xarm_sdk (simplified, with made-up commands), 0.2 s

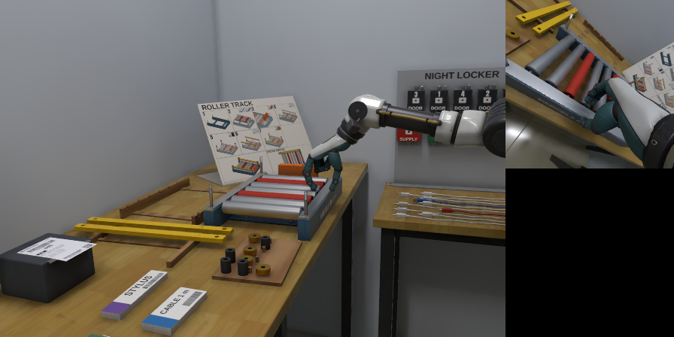R 546 -447 75, 2 0 -100, 100 1 2, 32, tips 14 23 124, 24 70 125, 6 71 126, -10 41 60, -22 40 54. Base. Camera 293 636 380, 37 -90 -22, -93 -37 -4
arm.set_servo_cartesian([546.0, -447.0, 75.0, 178.9, -0.2, 90.7])
arm.set_gripper_position(283)
arm.move_thumb(14.4, 23.4, 124.2)
arm.move_index(23.6, 69.9, 125.2)
arm.move_middle(5.8, 70.9, 125.6)
arm.move_ring(-9.8, 41.0, 60.3)
arm.move_little(-22.1, 40.1, 54.4)
base.move(0.0, 0.0, 0.0)

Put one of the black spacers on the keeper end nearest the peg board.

arm.set_servo_cartesian([550.0, -441.8, 88.0, 178.9, -0.2, 90.7])
arm.set_gripper_position(286)
arm.move_thumb(14.6, 23.1, 124.2)
arm.move_index(23.7, 69.8, 125.4)
arm.move_middle(5.8, 70.9, 125.8)
arm.move_ring(-9.8, 39.9, 65.0)
arm.move_little(-20.7, 38.7, 59.4)
base.move(0.1, -0.1, 0.0)
